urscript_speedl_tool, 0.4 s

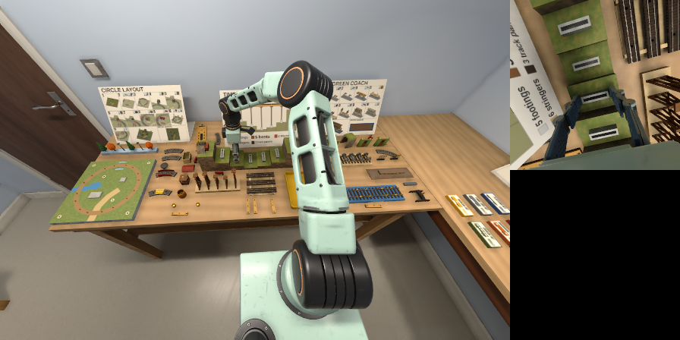R -94 641 593, 0 100 0, 6 0 -100, 65. Base. Camera 698, 0 79 61, 100 0 0

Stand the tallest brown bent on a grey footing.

speedl(in_tool([0.000, 0.004, -0.056, 0.00, 0.00, 0.17]), a=5)
rq_move(136)
set_base([0.000, 0.000, 0.000])
